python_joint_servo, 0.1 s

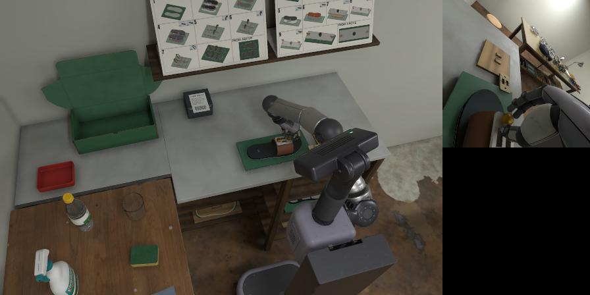R joints 138 -12 14 73 -23 -93 147, 492 -93 95, 0 -1 -100, -54 -84 0, 19, tips 12 24 104, 20 56 106, 5 55 105, -8 35 50. Torso joints 725. Base. Camera -339 448 1274, 57 -17 -80, -26 -97 2
arm.servo_j([2.401, -0.212, 0.252, 1.282, -0.407, -1.626, 2.563])
arm.gripper.move(0.019)
arm.move_thumb(0.012, 0.024, 0.104)
arm.move_index(0.020, 0.056, 0.106)
arm.move_middle(0.005, 0.055, 0.105)
arm.move_ring(-0.008, 0.035, 0.050)
torso.move(0.725)
base.move(0.000, 0.000, 0.000)

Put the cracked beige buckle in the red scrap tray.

arm.servo_j([2.494, -0.208, 0.266, 1.373, -0.459, -1.569, 2.499])
arm.gripper.move(0.054)
arm.move_thumb(0.012, 0.003, 0.104)
arm.move_index(0.020, 0.077, 0.105)
arm.move_middle(0.005, 0.077, 0.105)
arm.move_ring(-0.008, 0.034, 0.054)
